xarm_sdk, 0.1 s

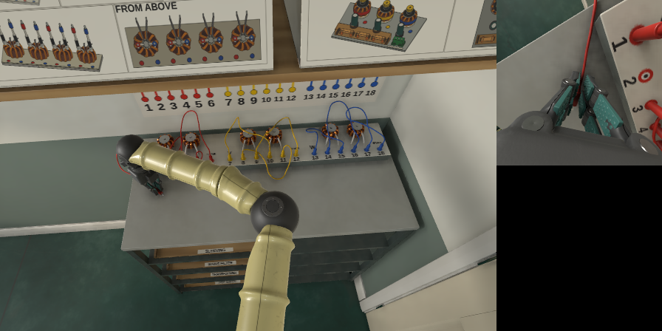R 743 232 22, -1 0 -100, 89 -47 0, 10. Base. Camera 302 -233 965, 53 13 -84, 20 -98 -3
arm.set_servo_cartesian([743.4, 232.1, 22.5, -179.8, 0.4, 62.3])
arm.set_gripper_position(79)
base.move(0.0, 0.0, 0.0)

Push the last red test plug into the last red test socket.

arm.set_servo_cartesian([743.6, 232.0, 63.3, -179.8, 0.6, 62.3])
arm.set_gripper_position(51)
